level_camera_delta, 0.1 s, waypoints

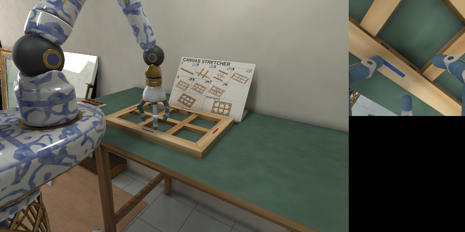R -68 334 759, 0 100 5, 93 1 -37, 80, tips 0 -47 147, 43 25 147, -42 24 147. Base. Camera 404, 1 38 92, 100 -3 0

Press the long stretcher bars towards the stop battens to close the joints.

R500500480499549500499t500500500i500500500m500500500 B500499500
